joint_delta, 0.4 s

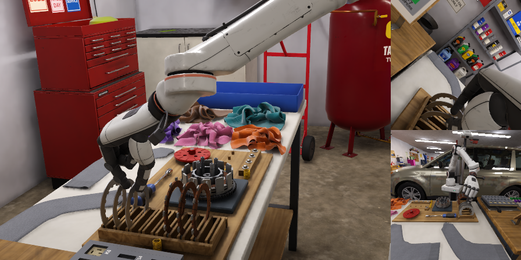R joints -41 25 96 -65 40 48, 647 375 131, 18 -22 -96, 95 31 11, 0, tips 21 52 177, 22 82 178, 9 62 105, -14 57 94, -30 56 84. Torso joints 453. Base. Camera 11 933 506, 61 -74 -30, -78 -63 -4

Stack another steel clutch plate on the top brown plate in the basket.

R501505503495494511500t500500500i500500500m499500500r500500500l500500501 B500500500
